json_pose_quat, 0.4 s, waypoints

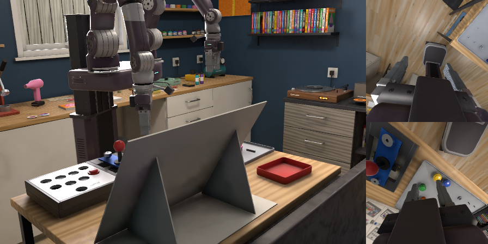R 314 -344 941, 0 -1 -100, -40 92 -1, 47. L 379 190 1087, 0 0 -100, 0 -100 0, 94. Base. Camera 886 -1358 1263, -38 89 -25, 92 39 -3
{"right": {"position": [0.314, -0.344, 0.941], "rotation": [0.002, 0.203, -0.979, 0.007], "gripper": 0.047}, "left": {"position": [0.379, 0.190, 1.087], "rotation": [0.001, -1.000, 0.000, 0.001], "gripper": 0.094}, "base": [0.000, 0.000, 0.000]}

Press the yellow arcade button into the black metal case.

{"right": {"position": [0.321, -0.305, 0.881], "rotation": [-0.002, 0.226, -0.974, 0.002]}, "left": {"position": [0.380, 0.191, 1.087], "rotation": [0.001, -1.000, 0.000, 0.000]}, "base": [0.000, -0.001, 0.000]}
